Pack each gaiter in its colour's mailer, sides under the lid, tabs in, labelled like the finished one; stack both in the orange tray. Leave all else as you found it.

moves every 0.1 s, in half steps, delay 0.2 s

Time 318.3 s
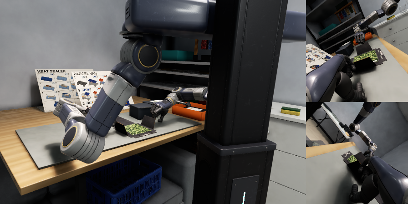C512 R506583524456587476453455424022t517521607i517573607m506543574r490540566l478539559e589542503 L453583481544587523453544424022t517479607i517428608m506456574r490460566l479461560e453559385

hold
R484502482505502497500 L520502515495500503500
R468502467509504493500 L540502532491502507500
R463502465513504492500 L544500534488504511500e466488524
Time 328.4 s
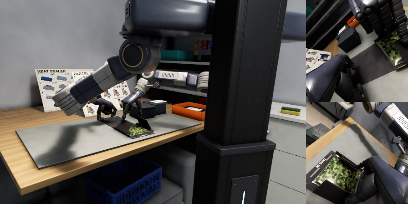C512 R475576507500600500422500437065t515493624i515601625m506544574r490540566l479539560e567528507 L440584526509599509430512430026t516482607i516425608m506457574r490460566l479461560e429539430

R502524498 L504512501
R502520498 L502510498
R502518498t500500501 L502510498
R504516501 L508506503
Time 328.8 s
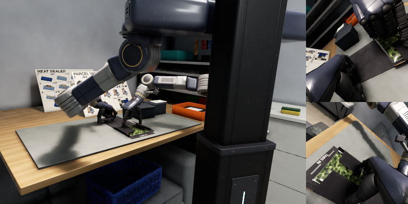C512 R474582507500600500422500437065t515492624i515601625m506544574r490540566l479539560e567530506 L440588526509599509430512430026t516482607i516425608m506457574r490460566l479461560e430540430

L513506508
L515506510
Ri500498500 L515506510
L515506508
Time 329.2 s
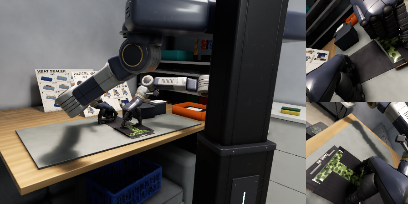C512 R474583506499600499422499437066t515492624i515602625m506544574r490540566l479539560e567531506 L441588527508599509430512430026t516482607i516425608m506457574r490460566l479461560e430540431

R504512501i500498500 Lt500498499
Rt500502501
Rt500503501i501500500 Lt501497499
Lt501496499
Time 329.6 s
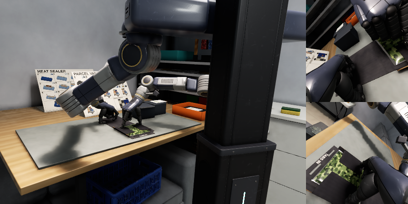C512 R474583506499600499422499437066t515491624i514600625m506544574r490540566l479539560e567531506 L442588528508599509430512429028t516483607i516425608m506457574r490460566l479461560e430540432

Rt500504501i501499500 L510500503503502496500
Rt500509502i501495501m500500498r500500499l500500499 L510492503507502491500t501496499
Rt499514503i500490502m500500497r500500497l500500497 L510478501518500486500t501496499
Rt498515503i500489502m500500497 L510468497527500482500e504522468
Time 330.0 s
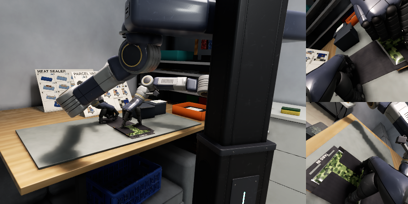C512 R474583506499600499422499438066t516491624i515599626m506544574r490540566l479539560e567531506 L442588528509599510430514430027t516482607i516425608m506457574r490460566l479461560e431541432

Rt498513503i500491502m500500497r500500497 L511468495529500484500e506522469
Rt499508501i501494501m500500497r500500497l501501498 L509472493525500491500
Rt500507501m500500497l501501498 L511476493523502495500
Rt500507501i501494501m500500497r500500497l501501498 L511476493521502495500t502497499
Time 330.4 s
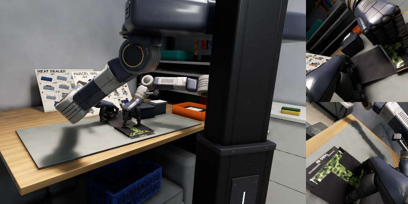C512 R474582506499600499422499437055t515498626i514594627m506544570r490540562l479539557e567531506 L443582528520594528432533435026t516482607i516425608m506457574r490460566l479461560e433546424

Rm500500497r500500497l500500498 L511474491521502495500
Rt499508501m500500497l500500498 L514474490521504495500
Rm500500497r500501498l500500498 L514476488519504495500
Rt500506501i501497501m500500497l500501498 L516476486519504497500
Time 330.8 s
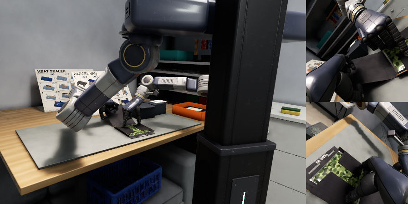C512 R474582506499600499422498438055t516498626i514593627m506544566r491540559l479540554e567531506 L445576527523588542432545442026t517481606i516425608m506457574r490460566l479461560e436551419

Rt500505501i501498501m500501498r499501499 L516478486521504497500
Rt499504500i500499500r499501499 L516478484521504497500
Rt499503500i501498500l500501499 L516480484521504497500
Rr500501499 L516482484520504499500
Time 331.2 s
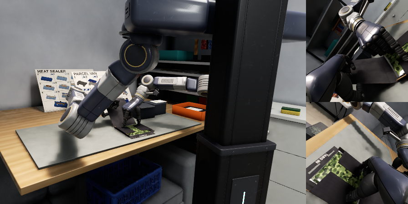C512 R474582506499600499422499438055t516499626i515594627m506544563r490541557l479541552e567531506 L446571524526580554432555451025t517481606i516425608m506457574r490460566l479461560e440555415

Rt499502500i501500500r500502499 L521480481520504501500t500498499e517514478
Rt499500500i501502500m500500501r500501500l500499501 L524480475520506503500
Rt499499500i501503499m500499502r500500502l501499502 L502492482510504497500
R506516501t499498500i501504499m500499504r500499503l501499503 L474506496497502490500
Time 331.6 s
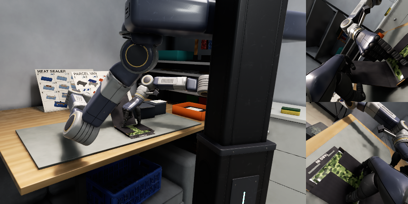C512 R474582506499600499422499438056t516498625i514593627m506545563r490543556l478542551e567531506 L449566520527571565431561462025t517481606i516425608m506457574r490460566l479461560e445559410

R506502501504498499500t500497499i501503499m500499504r500499504l501499503 L447520521488502484500t500500501
R506484499506498501500t500498500m500500504r500499503l500499503 L431528543486502482500t500502501
R509466495511500508500t500502500i501499500e528486516 L438536554484500488500
R514454488516500514500t500502501m501500500r500500499l500500499 L454544552477498495500
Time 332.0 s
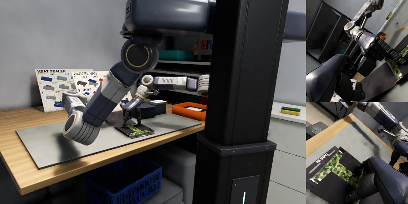C512 R475582507499600501422500437057t515497625i515595627m506544567r490541560l479540554e568530506 L442569521535570562435566462024t517480606i516425608m506457574r490460566l479461560e439554418

R521466477522500517500t500496499i500508498m500500505r500499504l501499503 L467552548472496498500
R526486469526500520500r500499505l501499504 L474556545473496502500
R531500464526500520500m500500505 L484540530481496503500
R532502460525500522500m500500502
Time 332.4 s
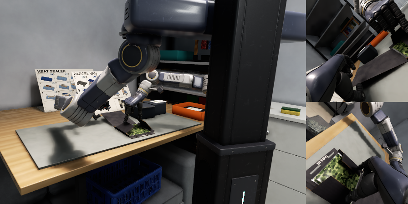C512 R477574504489598515422501437058t515496625i515594627m506544571r490540562l479539556e580531509 L432579533538578549439562449025t517481606i516425608m506457574r490460566l479461560e434543436

R534502456525500522500r500500501e560518492
R535502454526500520500 Lt499501500
R532504458526500520500 L502502498500500500500
R529508464525500522500t500502500i500501500
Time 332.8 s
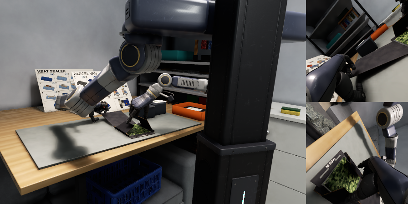C512 R483574496473590534422500438064t515492624i515599626m506544574r490540566l479539559e593536507 L430582535537581545439558445025t517481606i516425608m506457574r490460566l479461560e434542439

R525518467526500520500t500510500i500492500
R521530467524500517500t500506501i500495501r500500499 L502502498
R517540466524500517500t500519502i500482502m500500497r500500497l500501498
R512544469526500520500t501531499i501470499l500500497
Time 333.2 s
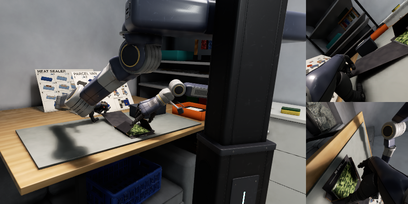C512 R488576489460577550422500438056t515498625i515595626m506544574r490540566l479539559e603548497 L430582535537581545440558445026t516482606i516425608m506457574r490460566l479461560e434542439

R507534481518500513500t500499499i500502499m500500501r500500501l500500501
R503522492t500490498i500513498
R502518500t499501498i499499498m500500502l500500502
R502516502500500500500t500503499i500495499 Lt501500500
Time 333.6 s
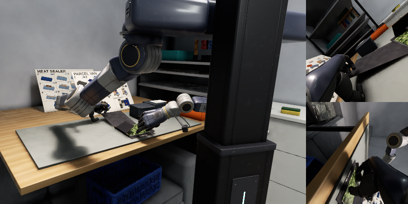C512 R490583484452564560422500437033t516514626i515581627m506543573r490540565l479539558e609557485 L430582535537581545439558445026t516482606i516425608m506457574r490460566l479461560e434542439

R502514500t500496499i500503499
R502514498t500488500i500512500
Rt501488500i500511499
R502510500t502491500i501508499 Lt499500500
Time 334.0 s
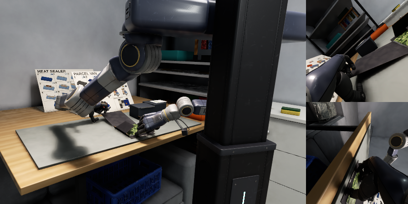C512 R490585484452564560422500437039t514510624i515584626m506544574r490540566l479539560e610557485 L430582535537581545439558445026t517481606i516425608m506457574r490460566l479461560e434542439

R502510500t503494500
Ri502505500
Rt505497500i503503500 L502502500
Rt505498500 L513502508500502500500
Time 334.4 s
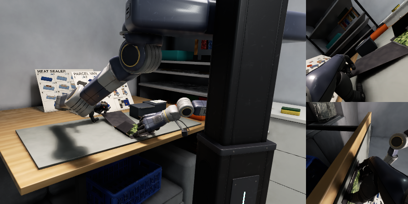C512 R490586484452564560422500437053t512500624i513592625m506544574r490540566l479539559e610557484 L430582535537581545439558445026t516481606i516425608m506457574r490460566l479461560e434542439

Rt504502501i502496501 L526502518500504500500
Rt503510501i502489501m500500498r500500498l500500498 L531502524500504500500
Rt503517501i502482501m500500497r500500497l501500497 L531502524500504500500e505488521
Rt503523500i502476500m500500497 L531502524500504500500
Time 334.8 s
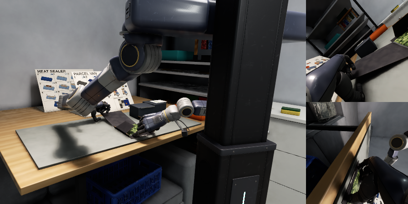C512 R490586484451564560422500437053t513500625i514592625m506544574r490540566l478539559e610557484 L434583538538582544438557446026t516481606i516425608m506457574r490460566l479461560e436541442

Ri502483499m500500497r500500497l501501497 L531500523502506500500t501500500
Rt503506500i502495500m500500497r500500497 L522472515512504498500
Rt503496500i502504500m500500497l500500498 L510436503527504494500
Rt503492500i501507501m500500497r500500497l500500498 L503412490533504496500
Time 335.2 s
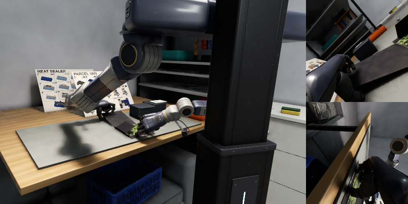C512 R490585484451563560422499437026t512519625i514576625m506544570r490540562l479540555e610557484 L440580543540580545436559451026t516482606i516425608m506457574r490460566l479461560e437540445

Rt503490500i501508500m500500497l500500498 L508404483534504505500e483514451
Rt503491500i501509500m500501498r500501499l500501499 L520410471531506512500
Rt502492500i501509500m500501500r499502500l500501500 L530420456526510516500
Ri502508500m500500502r499501502l500500502 L540430443515510510500
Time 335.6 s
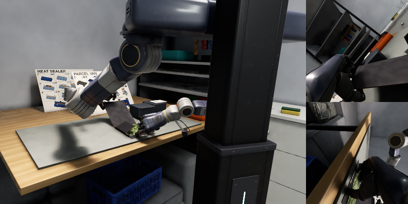C512 R490585484451563560422499437036t512512624i514581625m506544566r490540559l479540553e610557484 L442560540539568562433567469026t517482606i516425608m506457574r490460566l479461560e434544435

Rt503495500m500499503 L548438434502510500500e493510449
Rt503496500m500499504r500500503l501499503 L550450430489510490500e492506453
Ri502504500 L550460428482508485500t499500500e496508457
Rt503497500m500500503r500500502 L550472428476506483500e502512458
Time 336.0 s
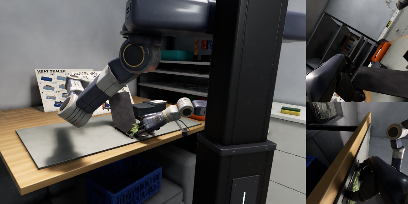C512 R490586484451563560422500437043t512506624i514586625m506543569r490541561l478540555e610557484 L452546527542567561430567475026t517482606i516425608m506457574r490460566l479461560e434548423

Ri501503500r500500502l500500501 L552484431472504480500e508514457
Rl500500501 L550500432472500480500e514518456
Rm500500501l500500501 L547514436474500484500
Ri502502500 L544530444478500495500
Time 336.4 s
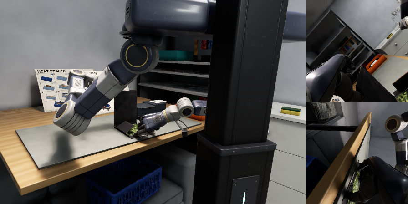C512 R490586484451564560422500437046t512505624i513588625m506543572r490541564l479540557e610557484 L463542511553571547439570464026t515482606i516425608m506457574r490460566l479461560e436552412

Rl500500501 L541546453485500508500t501500500
Rr500499501 L531560466485502518500
L521568479482502526500e494494485
L514572490480500528500e485486494
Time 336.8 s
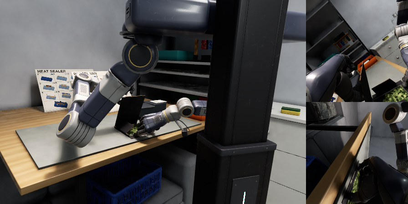C512 R490586484451564560422500437046t512505624i513589625m506543572r490541564l478540558e610557485 L472551500550578537436562454026t516482606i516425608m506457574r490460566l479461560e442557404

Rm500500501 L508576497480500528500e484486502
L503578505483500524500e486488510
R502508500 L496578512485500520500t502501500
R505500493498504498500 L497558510490500513500
